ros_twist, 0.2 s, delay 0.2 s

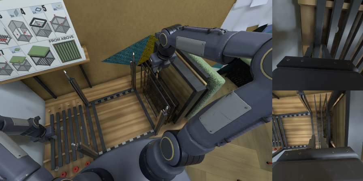R 427 -305 416, 26 -2 -97, 0 -100 2, 16. L 444 396 38, 0 0 -100, 0 -100 0, 30. Base. Camera 40 -27 881, 53 -22 -82, -38 -92 0

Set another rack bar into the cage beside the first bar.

right_twist: {linear: {x: 0.000, y: 0.000, z: 0.000}, angular: {x: 0.00, y: 0.00, z: 0.00}}
right_gripper: {position: 0.016}
left_twist: {linear: {x: 0.000, y: 0.000, z: 0.000}, angular: {x: 0.00, y: 0.00, z: 0.00}}
left_gripper: {position: 0.009}
cmd_vel: {linear: {x: 0.000, y: 0.000}, angular: {z: 0.00}}
